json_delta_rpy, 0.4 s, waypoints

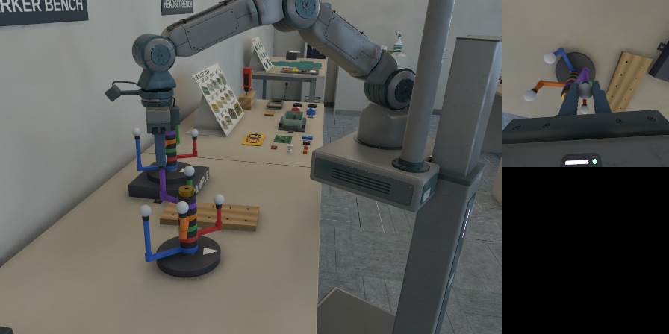R 317 613 241, 0 -1 -100, 79 -61 0, 21. Base. Camera -360 1142 563, 58 -72 -37, -77 -63 3

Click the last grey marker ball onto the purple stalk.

{"arm": {"position": {"x": -0.7, "y": -1.1, "z": -5.7}, "grip": 0.00}, "base": {"forward": -0.1, "left": 0.0, "turn_left": 0.0}}
